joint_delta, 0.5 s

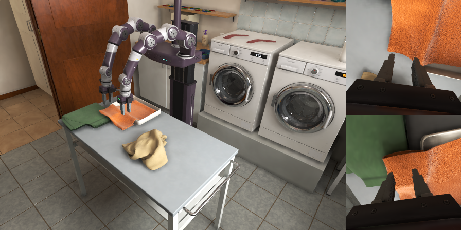R joints -10 65 23 61 -2 26 -79, 549 -109 914, 9 0 -100, -100 -1 -9, 40. L joints -12 64 24 59 -2 27 105, 547 94 915, 9 0 -100, -100 -1 -9, 40. Torso joints 890. Base. Camera 1323 1196 1727, -63 -56 -54, -67 74 2

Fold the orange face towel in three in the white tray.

R493408556612513474496500 L489407558612527473486500
